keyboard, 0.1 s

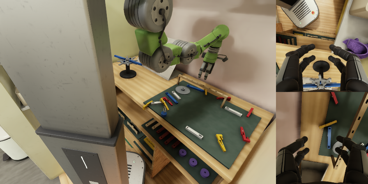R 447 435 791, -1 100 0, -62 -1 -79, 77, tips 19 -46 147, 18 47 147, -18 47 147, -18 -47 147. L -258 402 813, 7 99 9, -73 0 68, 38, tips 18 27 147, 18 -27 147, -18 -27 147, -18 27 147. Base. Camera 558, 0 60 80, 100 0 0

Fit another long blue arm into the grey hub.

R> f2
